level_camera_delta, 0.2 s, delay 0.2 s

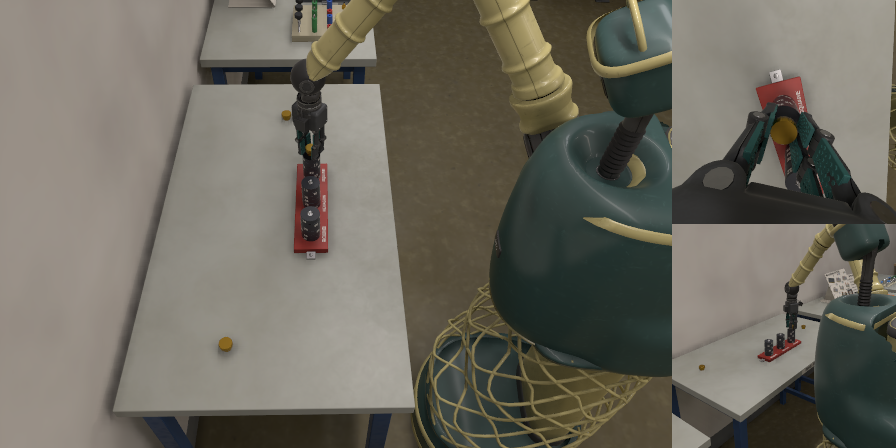R -63 1026 1122, 0 100 0, 86 0 -50, 29. Base. Camera 1153, 0 77 64, 100 -1 0

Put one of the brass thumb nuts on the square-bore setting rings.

R500497496500500500510 B500500501
